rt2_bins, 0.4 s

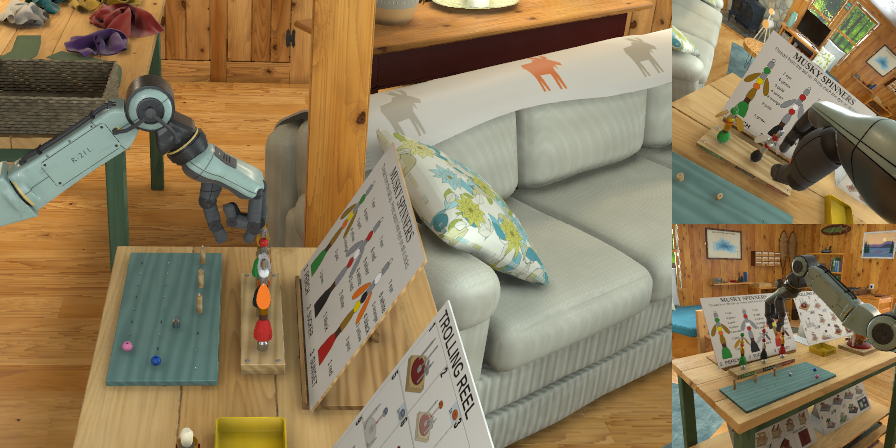R 726 -147 1066, 2 2 -100, 93 -37 1, 12, tips 20 34 149, 21 78 150, 8 52 89, -14 48 80. Camera 200 -1578 1865, 39 80 -45, 91 -42 5

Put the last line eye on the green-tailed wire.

0 88 143 74 129 129 155 230 128 128 128 128 128 128 128 128 128 128 128 128
